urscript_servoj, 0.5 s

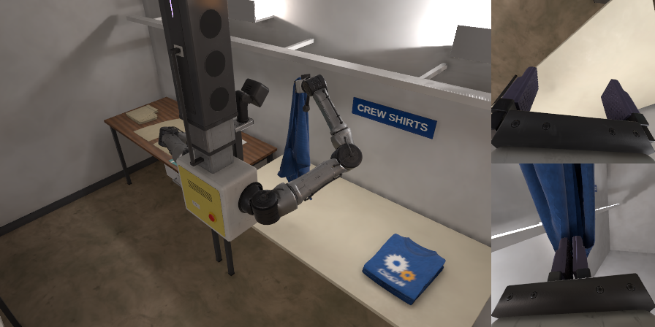R joints 101 19 -51 89 84 -64 15, 554 31 897, 47 81 -34, -86 51 0, 5. L joints 61 78 -83 125 73 -76 -2, 369 381 340, 1 0 -100, 77 64 0, 94. Torso joints 588. Base. Camera -673 -966 1529, 54 63 -55, 73 -68 -7
servoj([1.7607, 0.3363, -0.8936, 1.5456, 1.4591, -1.1217, 0.2613]) # right
rq_move(241) # right
servoj([1.0720, 1.3667, -1.4452, 2.1743, 1.2748, -1.3251, -0.0396]) # left
rq_move(0) # left
set_torso([0.588])
set_base([0.000, 0.000, 0.0000])

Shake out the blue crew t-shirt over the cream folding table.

servoj([1.7606, 0.3368, -0.8935, 1.5467, 1.4576, -1.1205, 0.2630]) # right
rq_move(254) # right
set_base([0.000, 0.000, -0.0001])
